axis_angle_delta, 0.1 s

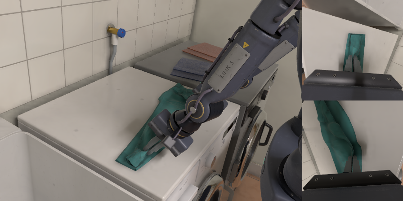R 449 -3 24, 56 0 -83, -83 0 -56, 3. L 460 258 26, 57 0 -82, 82 0 57, 4. Base. Camera 174 824 525, 41 -78 -48, -86 -51 10

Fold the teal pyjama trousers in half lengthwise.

right position: 0.0 0.0 0.1; rotation: -0.07 1.00 0.00 5.0; gripper: 1.7
left position: 0.0 0.0 0.1; rotation: 0.01 1.00 0.00 5.2; gripper: 1.7
base: 0.0 0.0 0.0
